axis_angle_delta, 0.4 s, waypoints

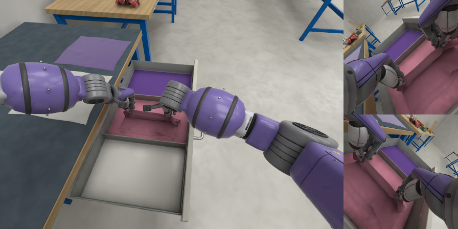R 536 62 763, -6 -1 -100, 97 22 -6, 0, tips 14 40 125, 22 50 126, 4 50 125, -13 47 122. L 542 219 762, -6 1 -100, -97 24 6, 0, tips 15 -40 125, 22 -51 126, 5 -50 125, -13 -47 122. Base. Head 6 54. Camera 166 7 1279, 58 6 -81, 10 -99 0

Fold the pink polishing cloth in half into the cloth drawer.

right position: 1.9 -0.1 -2.3; rotation: -0.37 0.93 0.00 2.2; thumb: 0.4 3.1 -1.4; index: -0.3 -1.9 -0.9; middle: 0.1 -0.9 -0.5
left position: 1.9 0.0 -2.2; rotation: 0.32 0.95 -0.01 2.2; gripper: 0.0; thumb: 0.3 -3.1 -1.5; index: -0.3 1.9 -0.9; middle: 0.0 0.9 -0.5
base: 0.0 0.0 0.0
